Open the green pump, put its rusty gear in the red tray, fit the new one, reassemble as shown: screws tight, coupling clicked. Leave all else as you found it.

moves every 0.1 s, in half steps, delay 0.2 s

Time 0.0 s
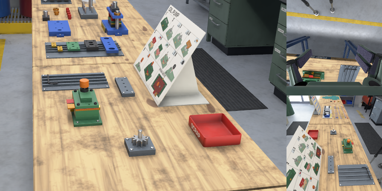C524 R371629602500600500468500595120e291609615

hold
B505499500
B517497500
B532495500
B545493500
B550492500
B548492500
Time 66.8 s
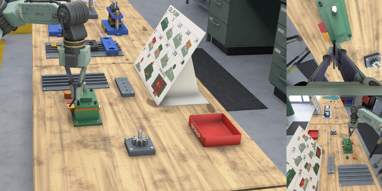C524 R456643568502600502600498509004e386602622

R512500511502386499500e508500497
R509500513502386499500e502494496
R506500516502384499500e500498500
R504500517500384500500e494494499
R499500517501386502500e496498501
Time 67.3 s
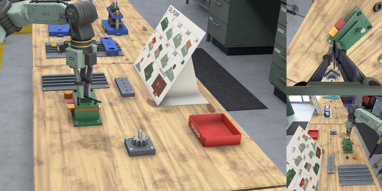C524 R459643570500600502548498587004e388601621

R497500517501386502500e492500503
R492500517501386502500e488500503
R488500515500386500500e484502506
R488498511500396500500e484498506
R497492502500472500500
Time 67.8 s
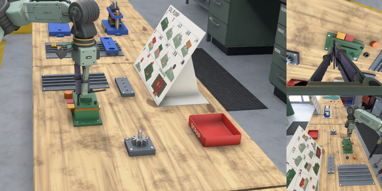C524 R459643575498600501436498577004e384601622

R507484493501560502500
R510488486501608502500e535524498
R509498484501616502500e531524499
R505500482500616500500e530534502
R501502483500618500500e516514499
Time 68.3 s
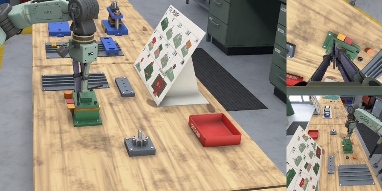C524 R459641575498600501456498590004e390606622

R496500483500616500500e506502498
R492498484500618500500e502498499
R491500487500616500500e496498501
R488500489500618500500e496508505
R484500491500618500500e490504507
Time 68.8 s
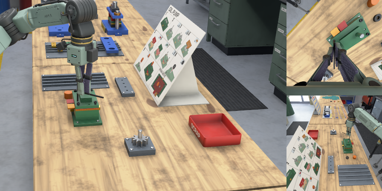C524 R459641570500600503561498579004e392608622

R485500496500618500500e484498506
R484500498498616501500e486504507
R482500502498620501500e484504508
R484500508500620500500e485510510
R485500510500618500500e489514509
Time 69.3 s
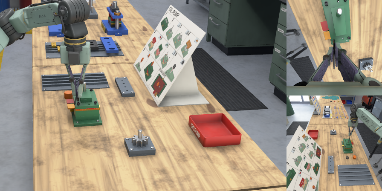C524 R455641568502600501598498480004e388609624

R489500512500614500500e488512508
R493500514500614500500e486504507
R494500513500604500500e482490502
R498500511500584500500e481484501
R498502508500558500500e490492499
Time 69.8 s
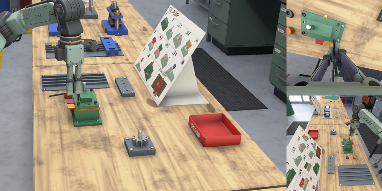C524 R452641571502600498537498407004e385612626

R499502506500530500500
R501508502500512500500
R500516500
R500514500
hold
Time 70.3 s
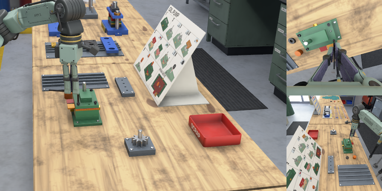C524 R451643573501600498491498400004e383612627

hold
R501502494500452500500e488474493
R503500486500404500500e477444484
R506498484500384500500e476434478
R509498484500382500500e496462483
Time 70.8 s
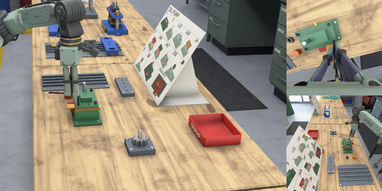C524 R451643572501600498504497400004e382610626

R511500488499382498500e514496493
R513498491499384498500e519504497
R516498494499386498500e521504496
R518500498502384499500e519498492
R517500501502386499500e519500492
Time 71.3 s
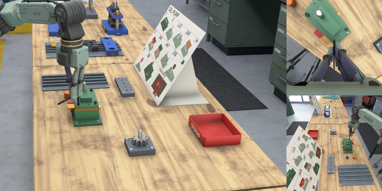C524 R454643569503600500590498457004e382602623

R518500505502384499500e513492491
R516500509500384500500e509490492
R512500511500386500500e511504498
R509500513502384499500e505498497
R506500516502388499500e502498499
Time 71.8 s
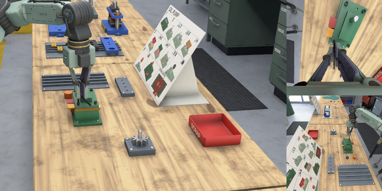C524 R459643569501600502572498570004e388602621

R502500518500386500500e498500501
R499500517501384502500e496496501
R497500517501386502500e494500502
R491500516501386502500e485496503
R489500512500388500500e486502507
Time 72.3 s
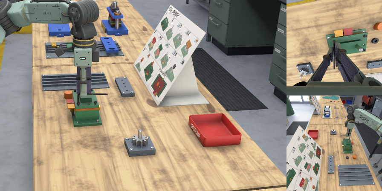C524 R460643573498600502482498598004e387601621

R488498511500400500500e483496504
R497492502500482500500
R507484493501568502500e527520501
R510488486501606502500e535522498
R508498483501618502500e533528499
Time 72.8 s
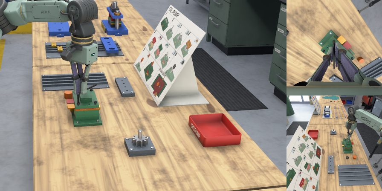C524 R458642576498600500419498558004e384602622

R505502482500618500500e528532503
R501502483500616500500e514514500
R496500483500618500500e503500498
R493498486500616500500e500502500
R491500487500618500500e495500503
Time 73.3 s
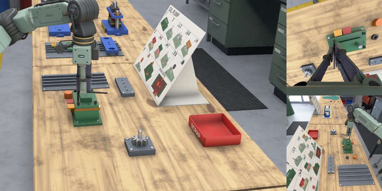C524 R460641572499600503513497599004e392608622

R488500489500618500500e494506506
R484498491500618500500e488504508
R482500495500618500500e483500507
R483500499498616501500e484506508
R483500504498616501500e484506508
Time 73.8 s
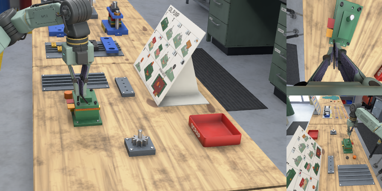C524 R457641568503600502595497532004e391609623

R486500507500616500500e487510509
R485500510500616500500e489516509
R490500514500614500500e488512508
R493500514500612500500e493512507
R494500513500600500500e485492503
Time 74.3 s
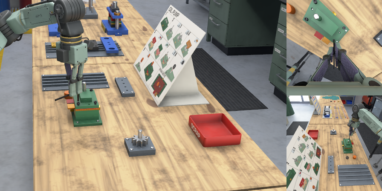C524 R452641570503600498563497422004e386612626

R498502511500582500500e477476498
R500500507502554499500e487488499
R501502504502530499500
R501510502500512500500
R500516500
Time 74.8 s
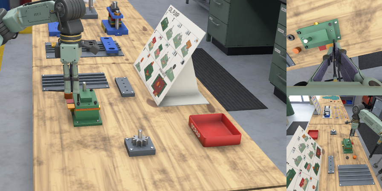C524 R451641573501600497496497400004e383610626

R500512500
hold
hold
R501502494500454500500e487472494
R501500487500410500500e477448487
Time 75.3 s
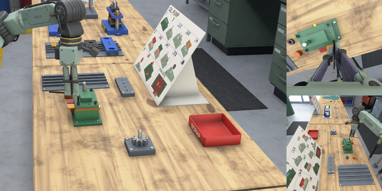C524 R451643573501600497490497401004e383612627

R504498485500394500500e477440479
R507500486500394500500e493466486
R509500489500394500500e512492492
R512500489499394498500e517500496
R514498493499394498500e518500495
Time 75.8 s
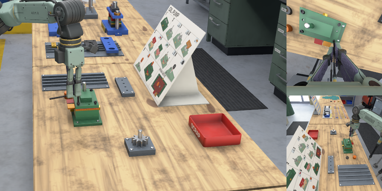C524 R452643570502600499559497419004e380602624

R516498494500394500500e521504496
R516500499500394500500e516496492
R516500502502396499500e512492492
R513500506502396499500e514500496
R513500508502394499500e508496494
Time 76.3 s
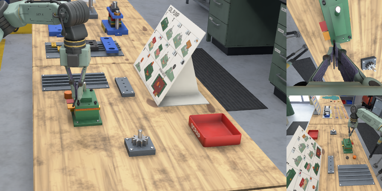C524 R456643568502600501600498508004e385602622

R512500511502394499500e508500497
R509500513502396499500e502492496
R507500514500394500500e502498499
R504500517500396500500e499498498
R501500516501396502500e498502501
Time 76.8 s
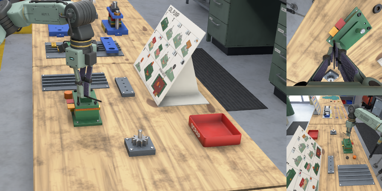C524 R460643571500600503538497593004e388601621

R497498514503410501500
R498492501500488500500
R499484488500572500500
R499488484500608500500e522526504
R496498483500614500500e517522503
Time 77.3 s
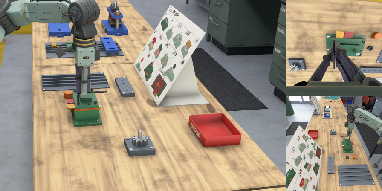C524 R460642573498600502487497599004e389603621

R493500486500600500500e516528506
R493502490500580500500e516530506
R497502495500550500500e505514504
R498504497500524500500e496496501
R497510499500510500500e490488499
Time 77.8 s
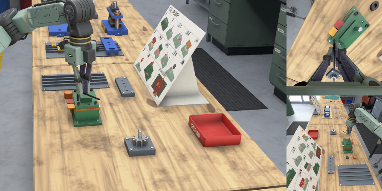C524 R459641569501600503569497572004e392609623

R500516500e487486499
R500510500e493494500
hold
hold
R503502505500456500500
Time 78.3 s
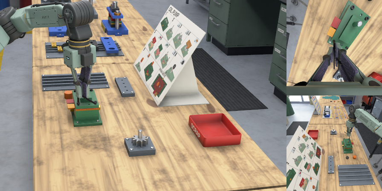C524 R458643569502600503575497567004e390607623

R508500512500414500500e487462487
R507500514501398502500e482454483
R506498516500398500500e493482493
R501498516500398500500e493492497
R498498516500398500500e497500502
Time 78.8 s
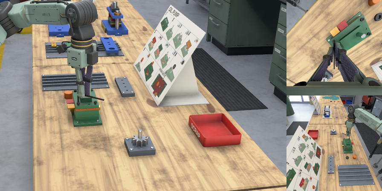C524 R460643571499600503524497597004e388601621

R496500515501400502500e491494501
R494500513501400502500e491500504
R491500511500400500500e485496503
R491498508500416500500e491508508
R498490501500492500500e516528509
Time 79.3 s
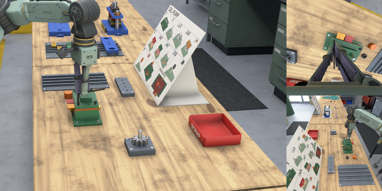C524 R459643575497600501434497575004e385600621

R507484496500564500500e526524502
R506470498501566502500e517500493
R501458512500536500500e501488494
R491460547500526500500
R483476583500532500500
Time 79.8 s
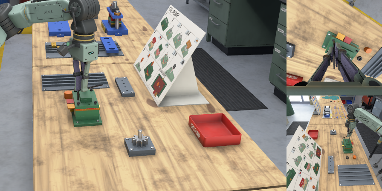C524 R459639576497600501440497580004e388604622

R480498600500536500500e449518524
R481518594500536500500e441510520
R486534562503528501500e459514515
R494542531503520501500e475510509
R500532507e484494501
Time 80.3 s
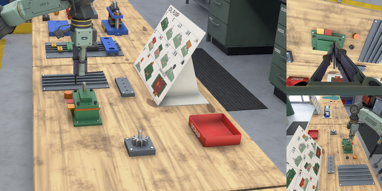C524 R454636598498600502470498595004e376608627

R500518500e487488499
R500516500e491496501
R500516500e495504503
R500510500
R500504500
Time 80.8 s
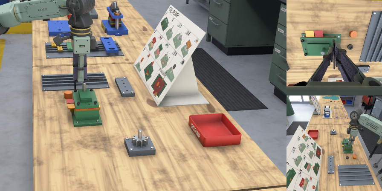C524 R454643600498600503476497597004e373606627

hold
hold
R497500507500454500500
R493500512503408501500e481464486
R490498514503394501500e475456483
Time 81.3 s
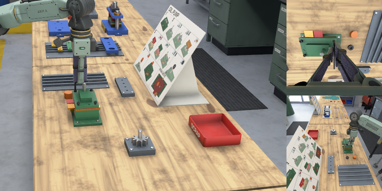C524 R454644600498600503471497596004e373607627

R489498512500392500500e482484495
R487498509500390500500e483494499
R484500506500390500500e485502503
R482498502501390502500e482500502
R483500499498390501500e482502502
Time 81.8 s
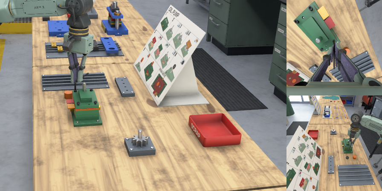C524 R451644603496600500404497526004e368601625

R485498496498390501500e476490497
R488498493501408502500e486498500
R499490498501486502500e509522511
R509484503498568501500e528530513
R515490504498608501500e533526509
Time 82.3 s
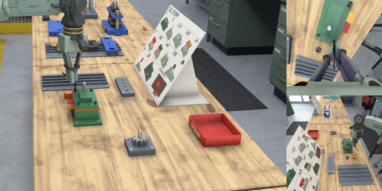C524 R447643602497600498416496446004e364602626

R518498502500616500500e536530507
R519500499500618500500e532524505
R516500494500618500500e523508499
R514500488502620499500e517498496
R513500487502618499500e512498497
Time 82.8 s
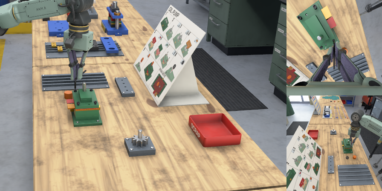C524 R451642603495600500407496538004e371608628

R510500486500616500500e511498498
R506500484500608500500e504498499
R502502489500574500500e503502501
R499504496500532500500e501506502
R500510500500510500500
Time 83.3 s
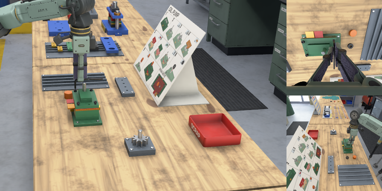C524 R454642599498600504487496599004e374608628

R500514500
R500512500
hold
hold
R497500507500458500500
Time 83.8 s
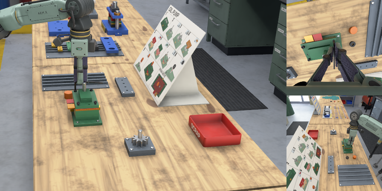C524 R454644599498600504495496600004e375610628

R497498514500416500500e483472492
R494498513499400498500e478462488
R492498513500400500500e477462487
R491498511500402500500e477464487
R487498509500402500500e483488497
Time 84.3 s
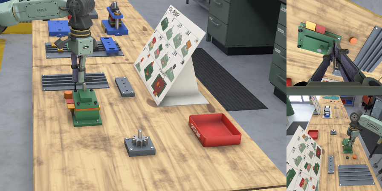C524 R453644601497600502440497580004e372605627

R486498507500400500500e483496499
R486500504498398501500e486506504
R484500501499400503500e484498501
R484500498501404502500e485502503
R485500496501400502500e480494499
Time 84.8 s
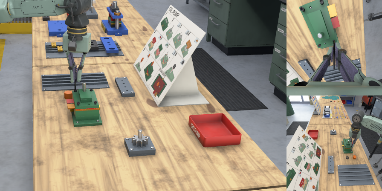C524 R449644603497600498401497489004e365601626

R488498493500414500500e477480491
R499490498498492501500e501496497
R511484505498572501500e528524510
R518490505500610500500e537530512
R518498502501618502500e535528510
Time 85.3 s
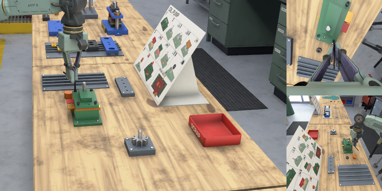C524 R447642603497600497412496453004e362600625

R517500496501618502500e537532509
R517500493500618500500e532530508
R515502490500616500500e519508499
R511500488500616500500e513500498
R509498484500618500500e508498497
